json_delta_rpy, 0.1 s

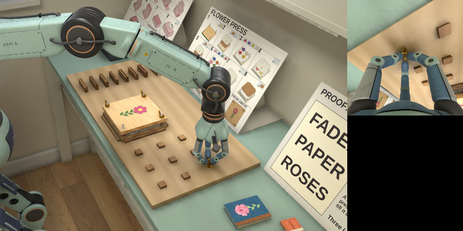R 597 -314 836, 0 1 -100, -66 75 0, 13, tips 0 -15 147, 12 7 147, -13 7 146. Base. Camera 161 -1090 1632, 31 75 -59, 93 -36 3

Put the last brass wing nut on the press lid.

{"arm": {"grip": 0.03}}
